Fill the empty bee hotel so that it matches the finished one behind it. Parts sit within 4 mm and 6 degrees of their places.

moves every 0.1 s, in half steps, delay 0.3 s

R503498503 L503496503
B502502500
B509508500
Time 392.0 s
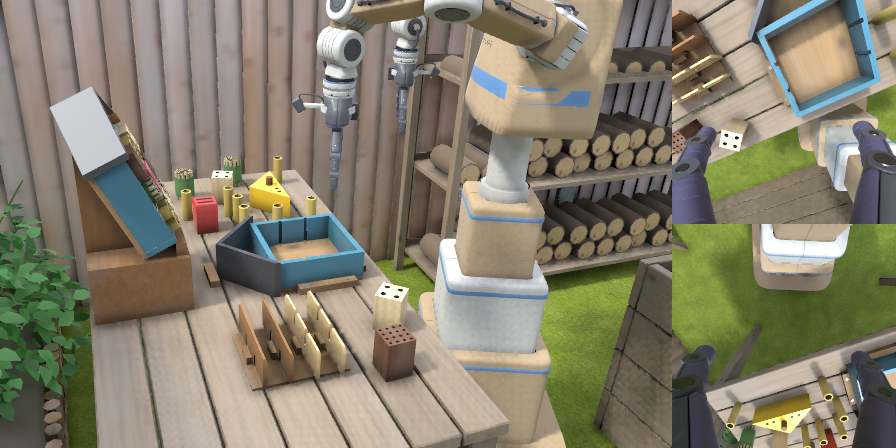C525 R547611645500600500495500400126t500426646i500574647e545520694 L505607545500600500505500600126t500575646i500426647e550519520

B518516499
R497498497 B526524498
B532530498
B537534498
B539535498
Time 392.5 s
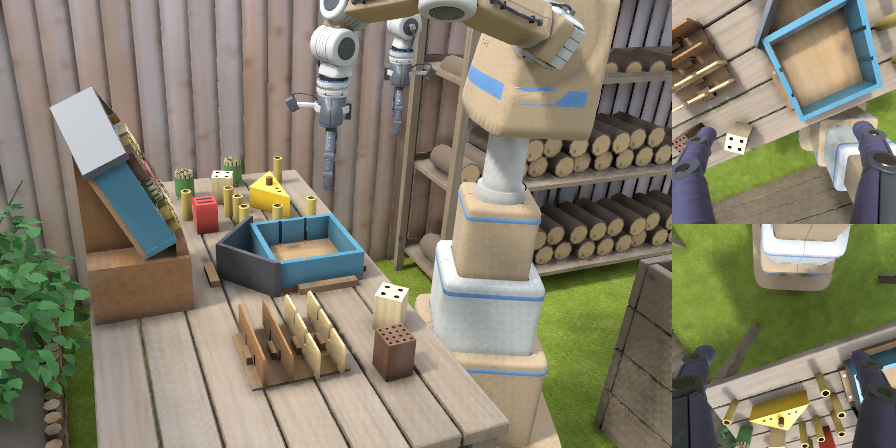C525 R540611640500600500494500400126t500426646i500574647e538520689 L498607540500600500505500600126t500575646i500426647e542519515

B538535498
B534532499
L507494505 B530528499
B523520499
B515513499
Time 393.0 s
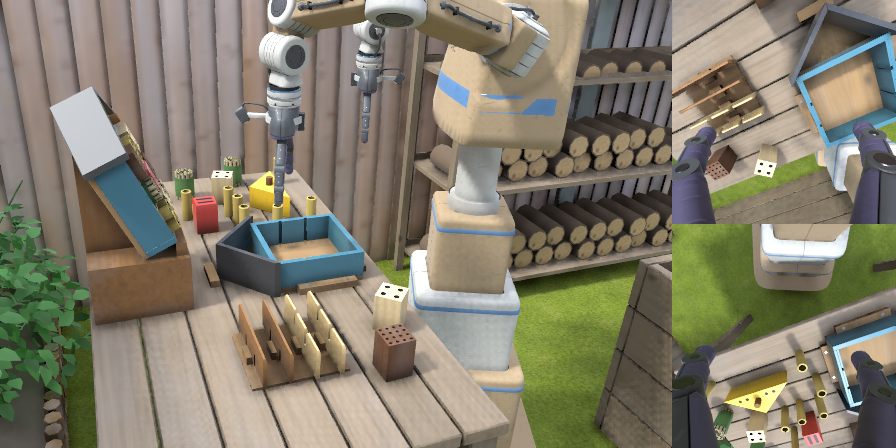C525 R520611623500600500494500400126t500426646i500574647e519519672 L477607524500600500506500600126t500575646i500426647e522519498

hold
hold
hold
hold
hold
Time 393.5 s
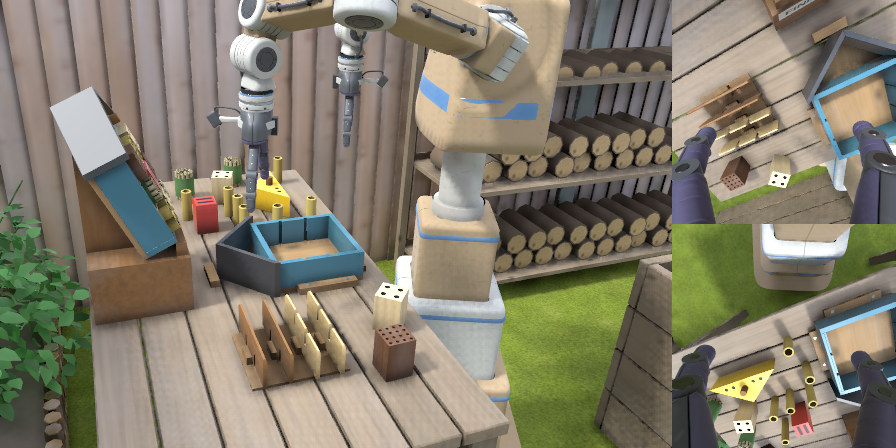C525 R513611618500600500494500400126t500426646i500574647e512519668 L470607519500600500506500600126t500575646i500426647e515518493

hold
hold
hold
hold
hold
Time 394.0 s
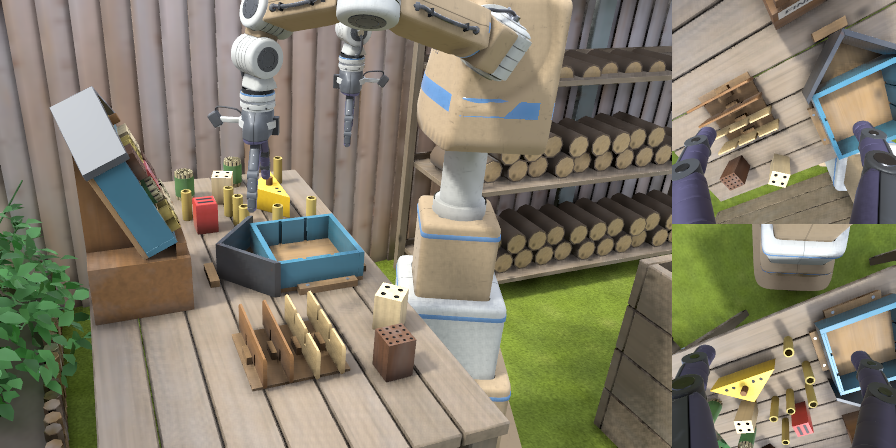C525 R513611618500600500494500400126t500426646i500574647e512519667 L470608518500600500506500600126t500575646i500426647e515519493

R503504529500494500500 L508506494500486500500t500498500i500502500
R502510560500486500500 L514516486500470500500t500488500i500512500
R500516589500478500500 L517522481500462500500t500488500i500512500
R500520602500474500500 L517522481500462500500t500490500i500511500
R502522607500474500500 L517520483500462500500t500493500i500511500
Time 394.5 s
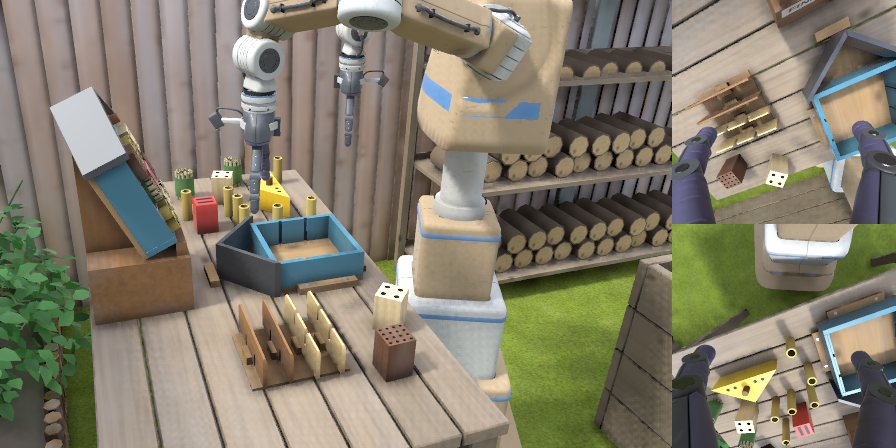C525 R513612624500600500498500400126t500426646i500574647e512520673 L471609517500600500496500600123t500570646i500430647e515520491

R502520609500474500500e522510599 L517520481500462500500t500495500i500511500
R502520609502474501500e529508597 L517520481500464500500t500495500i500511500
R502520609502472501500e536514596 L517522481498462499500t500494500i500511500
R501522611502472501500e544520596 L517522481498462499500t500493500i500511500
R500522608500472500500e552518588 L515520482499464502500t500492500i500511500
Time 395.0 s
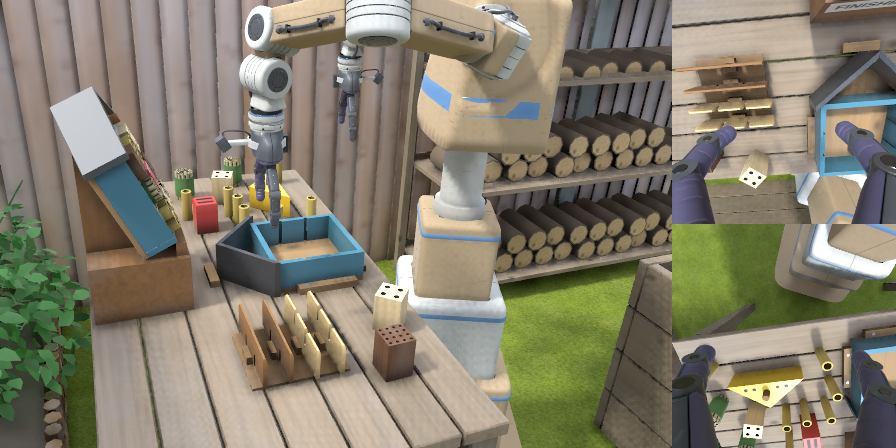C525 R513618651500600500522500402126t500426646i500574647e516523698 L475616511500600501463499593091t500556646i500449647e518525486

R500520608500472500500e560520589 L517520481499464502500t500492500i500512500
R501520606502474501500e561522579 L517520481500462500500t500492500i500512500
R502518590502478501500e553520559 L516520480500462500500t500492500i500512500
R501512570502482501500 L516522478500462500500t500492500i500513500
R501506540502488501500 L516522478500462500500t500489500i500512500
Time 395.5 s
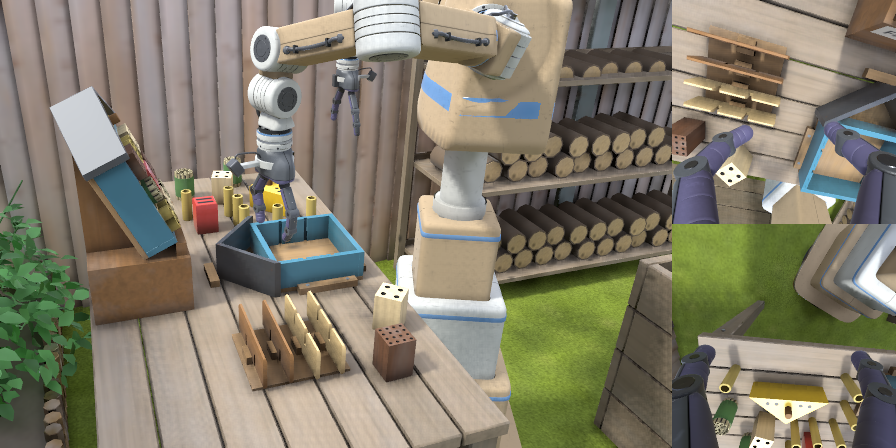C525 R512624679500600499545499411126t500426646i500574647e531528722 L479622506500600500434500575062t500544646i500466647e521530481

L516522478500464500500t500488500i500506500
L516522480500464500500t500487499i500504499
L516522480500462500500t500490499
L516522480500462500500t500492497i500514495
L516522480499462502500t500496500i500501500
